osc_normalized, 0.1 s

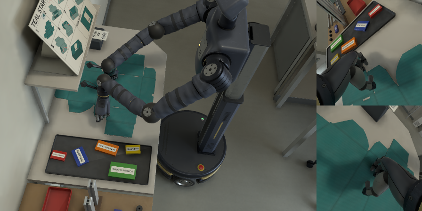R 583 -16 6, 0 29 -96, 2 -96 -29, 22, tips 17 21 106, 17 71 107, 6 43 74, -10 40 66, -21 39 59. L 579 204 28, 1 -21 -98, 1 -98 21, 22, tips 17 -21 106, 16 -73 108, 6 -43 74, -10 -40 66, -22 -40 59. Base. Camera 329 1092 1531, -3 -55 -83, -99 -10 10

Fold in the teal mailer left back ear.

[0.000, 0.000, 0.000, 0.000, 0.000, 0.000, 0.52, 0.000, 0.000, 0.000, 0.000, 0.000, 0.000, 0.000, 0.000, 0.000, 0.000, 0.000, 0.000, 0.000, 0.000, 0.000, 0.004, -0.006, -0.051, 0.019, -0.003, -0.014, 0.54, 0.000, 0.000, 0.000, 0.000, 0.000, 0.000, 0.000, 0.000, 0.000, 0.000, 0.000, 0.000, 0.000, 0.000, 0.000, 0.000, 0.000, 0.000]
